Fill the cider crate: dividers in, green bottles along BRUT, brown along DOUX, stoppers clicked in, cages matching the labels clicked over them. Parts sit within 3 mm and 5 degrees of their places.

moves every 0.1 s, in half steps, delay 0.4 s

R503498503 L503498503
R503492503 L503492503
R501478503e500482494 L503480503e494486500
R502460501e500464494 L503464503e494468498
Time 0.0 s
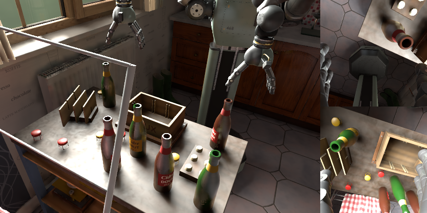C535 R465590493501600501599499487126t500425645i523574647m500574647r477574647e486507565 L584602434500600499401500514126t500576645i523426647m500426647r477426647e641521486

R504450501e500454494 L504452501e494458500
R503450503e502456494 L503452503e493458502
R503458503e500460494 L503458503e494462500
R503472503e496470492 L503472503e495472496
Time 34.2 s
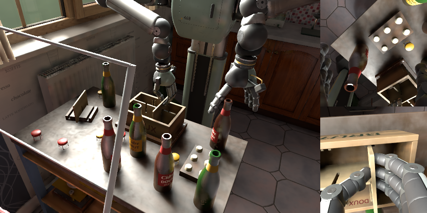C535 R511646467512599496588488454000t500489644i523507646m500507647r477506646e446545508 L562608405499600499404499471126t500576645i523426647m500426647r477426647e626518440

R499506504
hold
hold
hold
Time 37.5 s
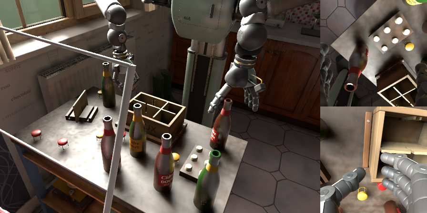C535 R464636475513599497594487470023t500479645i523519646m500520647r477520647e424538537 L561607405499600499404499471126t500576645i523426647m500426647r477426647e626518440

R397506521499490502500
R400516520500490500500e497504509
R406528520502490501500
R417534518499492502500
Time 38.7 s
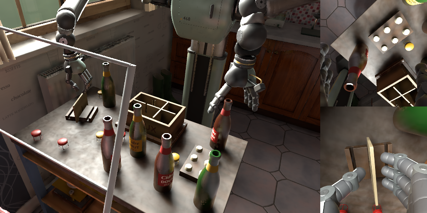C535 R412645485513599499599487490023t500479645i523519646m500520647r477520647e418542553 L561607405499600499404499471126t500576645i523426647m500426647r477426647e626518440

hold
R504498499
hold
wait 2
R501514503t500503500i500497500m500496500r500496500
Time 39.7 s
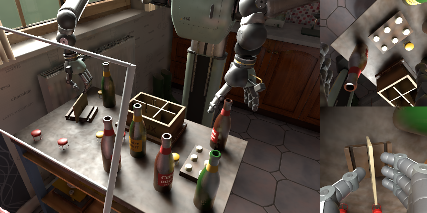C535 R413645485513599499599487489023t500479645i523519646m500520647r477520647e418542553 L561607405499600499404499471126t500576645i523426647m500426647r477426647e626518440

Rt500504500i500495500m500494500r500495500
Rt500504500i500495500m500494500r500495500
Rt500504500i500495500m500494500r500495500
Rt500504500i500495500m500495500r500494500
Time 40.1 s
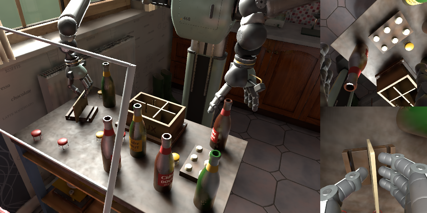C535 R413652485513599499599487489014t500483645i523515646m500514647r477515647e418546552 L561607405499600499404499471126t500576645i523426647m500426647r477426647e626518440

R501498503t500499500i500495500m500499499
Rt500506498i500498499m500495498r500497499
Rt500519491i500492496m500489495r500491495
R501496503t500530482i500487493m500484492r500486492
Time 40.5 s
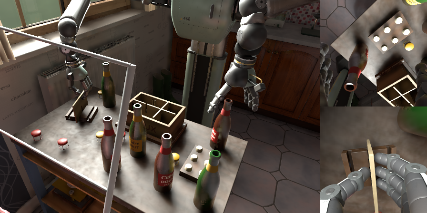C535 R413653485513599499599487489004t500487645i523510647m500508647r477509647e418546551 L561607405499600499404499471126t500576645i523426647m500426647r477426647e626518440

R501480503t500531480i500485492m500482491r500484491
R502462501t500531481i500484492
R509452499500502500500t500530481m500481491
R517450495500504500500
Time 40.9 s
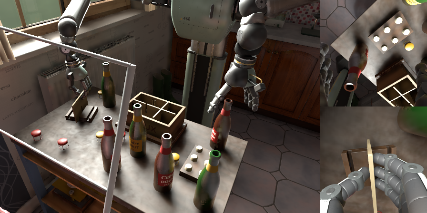C535 R413653485513599499599487489001t500487645i523507646m500506647r477506647e418546552 L561607405499600499404499471126t500576645i523426647m500426647r477426647e626518440

R538450488500508500500
R562450481500510500500
R579454479502510501500
R591456477501510503500e508480477
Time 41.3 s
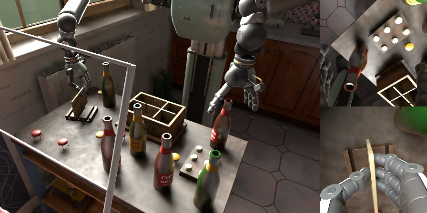C535 R413647485513599499599487489000t500489644i523507646m500506647r477506646e418544553 L561607405499600499404499471126t500576645i523426647m500426647r477426647e626518440

R598460481499512502500e511476474
R598462486500512500500e511482474
R598468492500514500500e513488470
R601470495500514500500
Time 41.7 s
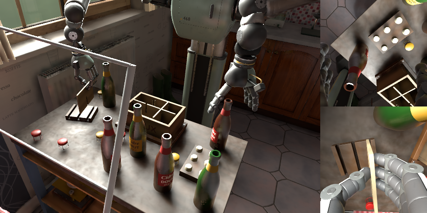C535 R425637481512599498598488482000t500489644i523507646m500506647r477506646e419540553 L561607405499600499404499471126t500576645i523426647m500426647r477426647e626518440

R603472498500514500500e516480465
R604474499500512500500e527468454
R604478499500512500500e527472452
R603484498501512498500e529486447
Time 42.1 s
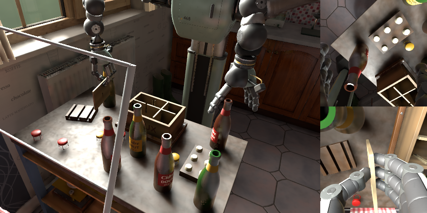C535 R446629478510599497596489473000t500489644i523507646m500506647r477506646e421536548 L561607405499600499404499471126t500576645i523426647m500426647r477426647e626518440

R603490498501512498500e531494443
R599496497500512500500e537496437
R585504498500510500500e538500441
R566510498500508500500
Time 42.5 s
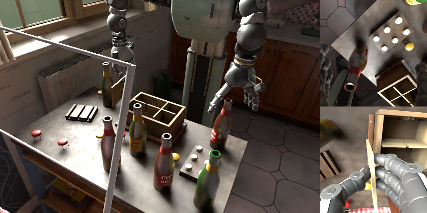C535 R468624477509600497593490464000t500489644i523507646m500506647r477506646e425530540 L561607405499600499404499471126t500576645i523426647m500426647r477426647e626517440

R540516499500508500500
R516518502
R503512503
hold
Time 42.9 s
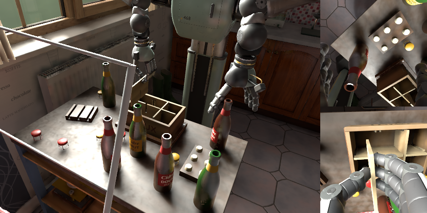C535 R489623476508600496589491456000t500489644i523507646m500506647r477506646e432528527 L561608405499600499404499471126t500576645i523426647m500426647r477426647e626517440

hold
hold
hold
hold
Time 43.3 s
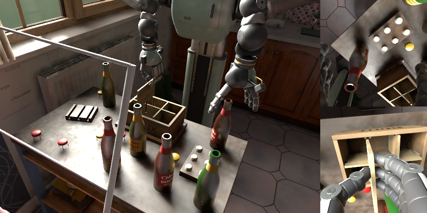C535 R495627475508600496588491453000t500489644i523507646m500506647r477506646e435531523 L562608405499600499404499471126t500576645i523426647m500426647r477426647e626517440

hold
R499498502500502500500
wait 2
R499500504
R499502504497498497500
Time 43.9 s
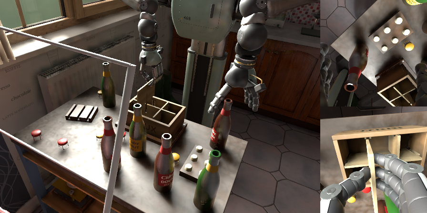C535 R495627475508600496588491453000t500489644i523507646m500506647r477506646e435531523 L561607405499600499404499471126t500576645i523426647m500426647r477426647e626517440

R499504504496498494500
R499506504
R499508504499500497500
R501510503
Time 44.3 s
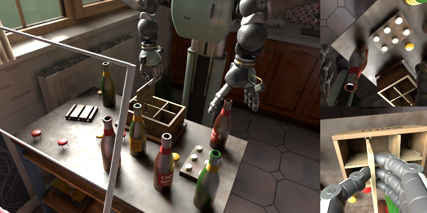C535 R494627475509600496587491452000t500489644i523507646m500506647r477506646e435531523 L562608405499600499404499471126t500576645i523426647m500426647r477426647e626517440

R501510503
R501510503
R499510502
R499510502
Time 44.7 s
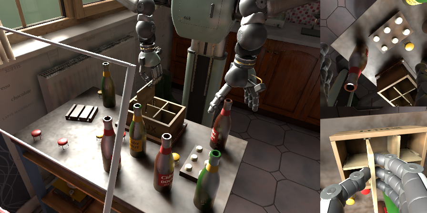C535 R494629476512599495587487453000t500489644i523507646m500506647r477506646e433533525 L561607405499600499404499471126t500576645i523426647m500426647r477426647e626517440

R499510502
R499510502
R501510503
R501510503
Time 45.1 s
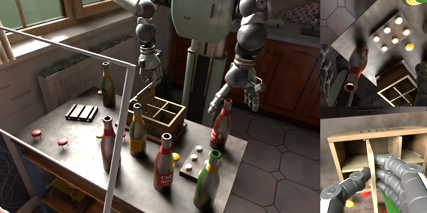C535 R494631475512599495587487453000t500489644i523507646m500506647r477506646e433534524 L561608405499600499404499471126t500576645i523426647m500426647r477426647e626517440

R499508502
R499504502
hold
hold
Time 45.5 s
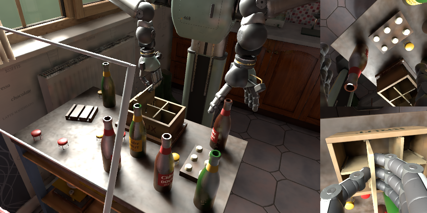C535 R495634476512599495587487453000t500489644i523507646m500506647r477506646e433536524 L561607405499600499404499471126t500576645i523426647m500426647r477426647e626517440

hold
R499514502
R499530504
R501538504
R501540503
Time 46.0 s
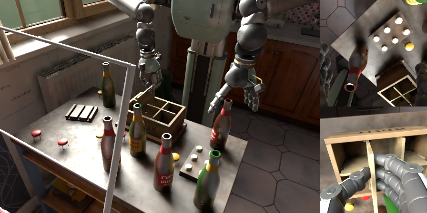C535 R494635475512599495587487453000t500489644i523507646m500506647r477506646e433537523 L561607405499600499404499471126t500576645i523426647m500426647r477426647e626517440

R501540503e503520491
R499540502
R499534502
R499526502
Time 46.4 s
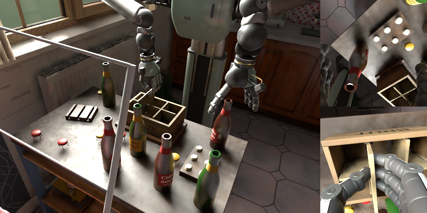C535 R494641476512599495587487453000t500489644i523507646m500506647r477506646e433541522 L561607405499600499404499471126t500576645i523426647m500426647r477426647e626517440

R499518502
R501512503
R501506503
hold
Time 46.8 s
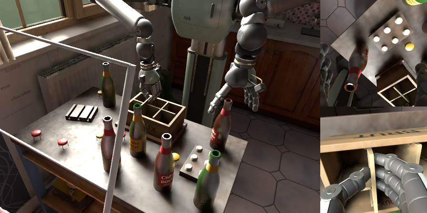C535 R495648476512599495587487453000t500489644i523507646m500506647r477506646e433545521 L561607405499600499404499471126t500576645i523426647m500426647r477426647e626517440

hold
hold
Rt500516492i500492496m500490495r500491496
R499500502t500499500i500499500m500499500r500499500
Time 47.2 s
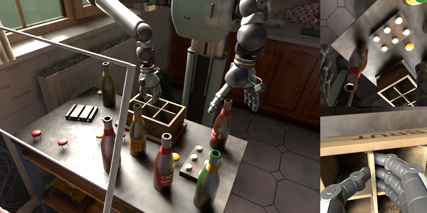C535 R495653476512599495587487453000t500489644i523507646m500506647r477506646e434548520 L561608405499600499404499471126t500576645i523426647m500426647r477426647e626517440

Ri500501500m500501500r500501500
hold
Rt500500499i500501500m500501500r500501500
Ri500501500m500501500r500501500
Rt500496499i500505499m500505499r500505499
Rt500490500i500510500m500511499r500511500
Rt500490501i500510500
Rt500494501
R499494504t500499501
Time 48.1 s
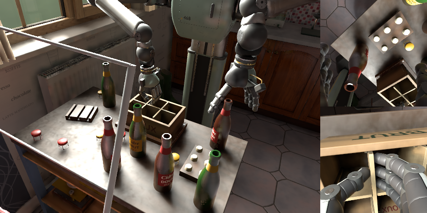C535 R494653476512599495587487453004t500486644i523509647m500508647r477508647e434548520 L561608405499600499404499471126t500576645i523426647m500426647r477426647e626517440

R499476504
R499456502t500501500
R500450500
R499456502
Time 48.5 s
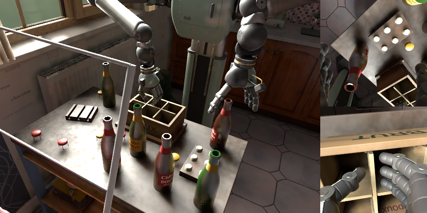C535 R495653476512599495587487453022t500478645i523518646m500518646r477518647e434548520 L561608405499600499404499471126t500576645i523426647m500426647r477426647e626517440

R499474502
hold
hold
hold
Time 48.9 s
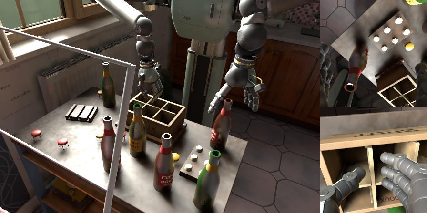C535 R494645476512599494587487453023t500479645i523519646m500519646r477519647e433544522 L561607405499600499404499471126t500576645i523426647m500426647r477426647e626517440

R501498503i500501501m500501500r500501500
Rt500491503i500512503m500509503r500514503
Rt500473506i500538504m500527505r500541503
Rt500457503i500564493m500544502r500567491
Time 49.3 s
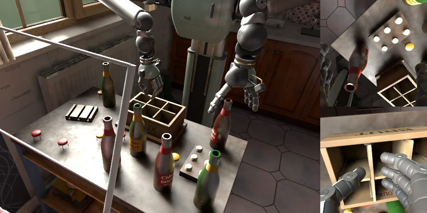C535 R494642475512599495587487453023t500479645i523519646m500519646r477519647e433542522 L561608405499600499404499471126t500576645i523426647m500426647r477426647e626517440

Rt500454497i500567482m500545497r500562484
Ri500547480
Rt500480495r500519489
Rt500490497i500510492r500510493
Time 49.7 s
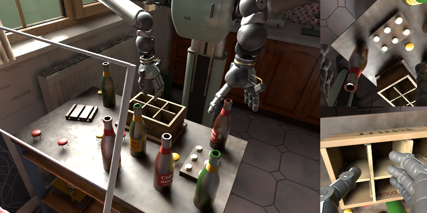C535 R494642476512599495587487453052t500465649i523542651m500535651r477544651e433542522 L561607405499600499404499471126t500576645i523426647m500426647r477426647e626517440

Rr500508494
R500498500t500501500m500499500
R498488495t500505500m500495500r500503497
R498478487t500509500m500491500e508480494
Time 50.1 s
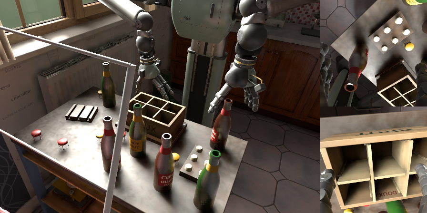C535 R494642476512599495587487453126t500427646i523599632m500573647r477596635e433542522 L561608405499600499404499471126t500576645i523426647m500426647r477426647e626517440

R497474478501500503500t500510499m500490499
R495474471t500510499m500490499
R492472461t500508500m500490500
R493470453t500507500m500489500
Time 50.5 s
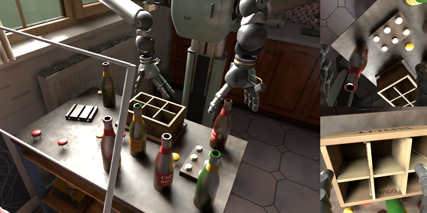C535 R494641474512599494587487453124t500428646i523602629m500570647r477601630e433541522 L561608405499600499404499471126t500576645i523426647m500426647r477426647e626517440

R491468448501500503500t500506500m500489500
R490468445t500507500m500488500
R491466442t500507499m500489500
R490466444499500502500t500508499m500488500
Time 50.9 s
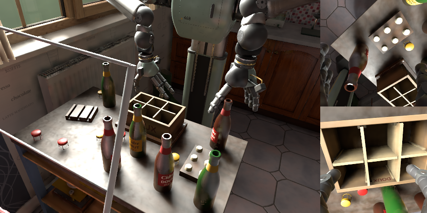C535 R493635466511599495588488453100t500439645i523602629m500557647r477599633e436537519 L562607405499600499404499471126t500576645i523426647m500426647r477426647e626517440

R490466444501500503500t500508500m500488500
R490468444t500509500m500489500
R490468444499500502500t500509500m500495500e545480469
R490468444499500502500t500509500m500496500
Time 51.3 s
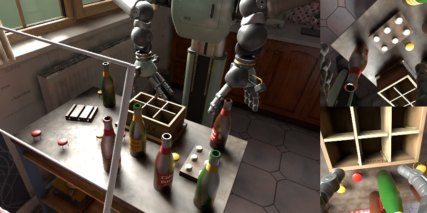C535 R490628454509599496588490453079t500446645i523603629m500543647r477599633e441533514 L562608405499600499404499471126t500576645i523426647m500426647r477426647e626517440

R490468444499500502500t500509500
R490470445501500503500t500510500
R490468445t500503500m500493499r500504497e563488467
R491468448499500502500t500514497i500498502m500477493r500501499e568482469
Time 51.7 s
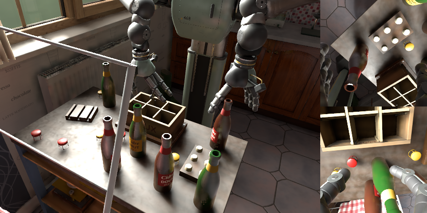C535 R488621440508600497588492453060t500455645i523603629m500533647r477599633e449529508 L561608405499600499404499471126t500576645i523426647m500426647r477426647e626517440

R491474454t500502500i500500499m500501500r500504497e566490470
R492480463499500502500t500504500m500502501
R494488470499500502500t500499501m500513503
R495492477i500504496r500501499
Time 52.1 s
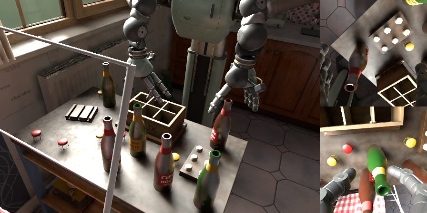C535 R486615428507600498588493453047t500463645i523603629m500528646r477600632e461526502 L562608405499600499404499471126t500576645i523426647m500426647r477426647e626517440

R496498486i500504496
R497502490
R499502497499500502500
hold
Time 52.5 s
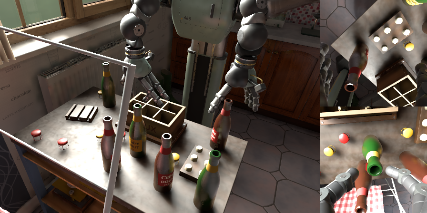C535 R484612419506600498588494453042t500468645i523599632m500528646r477601631e473525496 L562607405499600499404499471126t500576645i523426647m500426647r477426647e626517440

hold
Ri500504496
hold
R500500506
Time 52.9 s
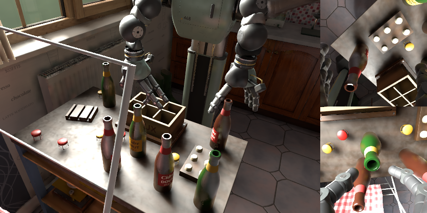C535 R484612416505600498588495453045t500468645i523599632m500531646r477601631e478527494 L562608405499600499404499471126t500576645i523426647m500426647r477426647e626517440

R499500508i500504496
hold
hold
Ri500504496
hold
